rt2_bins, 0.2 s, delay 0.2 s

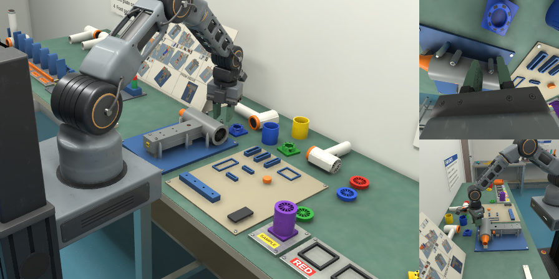R 582 74 76, -1 0 -100, 37 -93 0, 29. Base. Camera -519 -899 787, 64 60 -48, 70 -72 4

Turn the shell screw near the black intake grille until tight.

0 128 128 128 128 128 128 255 128 128 128
